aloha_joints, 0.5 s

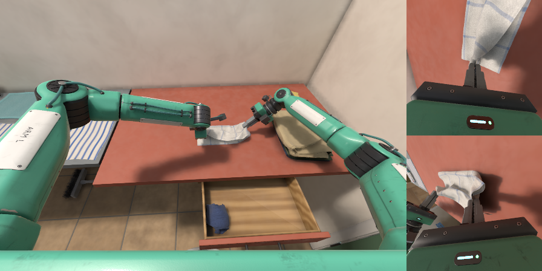R joints 61 35 -64 61 109 -78 8, 707 -211 875, -9 69 -72, 8 -71 -69, 2. L joints 88 16 -110 91 54 -67 3, 670 14 881, 51 3 -86, -86 -7 -51, 2. Torso joints 656. Base. Head 0 48. Camera 135 -2 1445, 66 0 -75, 0 -100 0
[1.532, 0.275, -1.923, 1.595, 0.942, -1.173, 0.060, 0.02, 1.070, 0.619, -1.111, 1.061, 1.909, -1.355, 0.131, 0.02, 0.656, 0.000, 0.000, 0.000, -0.001, 0.839]

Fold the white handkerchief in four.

[1.493, 0.263, -1.989, 1.657, 0.711, -1.196, 0.241, 0.00, 1.054, 0.637, -1.147, 1.067, 1.901, -1.283, 0.149, 0.00, 0.655, 0.000, 0.000, 0.000, -0.003, 0.839]
